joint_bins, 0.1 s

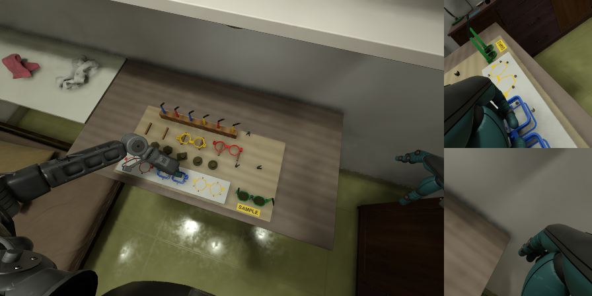R joints 72 98 -77 128 -113 54 -142, 449 -409 341, 0 0 -100, 100 0 0, 96, tips 15 -12 123, 21 106 124, 4 106 125, -13 107 122. L joints 8 64 -45 104 93 -54 -78, 325 277 39, -5 3 -100, 4 100 2, 7, tips 18 -31 107, 18 -62 108, 6 -45 63, -10 -43 56. Torso joints 463. Base. Head 17 69. Camera 213 17 821, 35 11 -93, 30 -96 0

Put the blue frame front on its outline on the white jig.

128 128 128 128 128 128 128 255 128 128 128 128 128 128 128 128 128 128 128 128 128 128 127 128 127 128 129 0 128 128 128 128 128 128 128 128 128 128 128 128 128 128 128 128 128 128
